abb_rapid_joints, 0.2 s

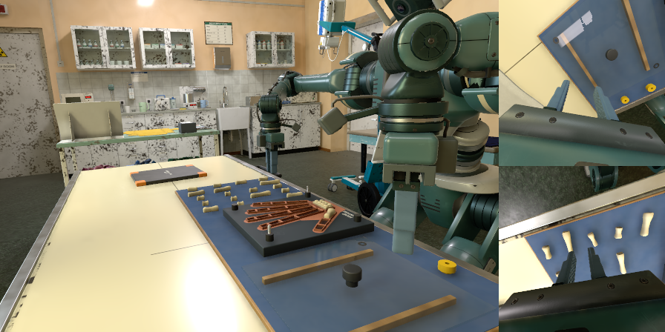R joints 101 77 -115 129 83 -77 56, 333 -304 798, 1 1 -100, 6 100 1, 23. L joints 95 63 -95 89 -88 89 -21, 488 384 869, 0 0 -100, -72 -69 0, 46. Torso joints 290. Base. Camera 783 657 1034, -35 -91 -21, -93 37 -4
T_ROB_R: MoveAbsJ [100.9,76.6,-114.9,129.3,82.6,-76.9,56.1], vmax, fine, tool0;
T_ROB_R: g_MoveTo 23.3;
T_ROB_L: MoveAbsJ [94.8,63.0,-94.6,88.7,-87.6,89.5,-20.6], vmax, fine, tool0;
T_ROB_L: g_MoveTo 46.3;
Set_torso [290.4];
Set_base [0.0,0.0,0.0];

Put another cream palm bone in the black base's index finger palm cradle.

T_ROB_R: MoveAbsJ [98.6,79.9,-115.9,127.1,80.5,-75.0,54.0], vmax, fine, tool0;
T_ROB_L: MoveAbsJ [94.8,63.0,-94.6,88.7,-87.7,89.4,-20.6], vmax, fine, tool0;
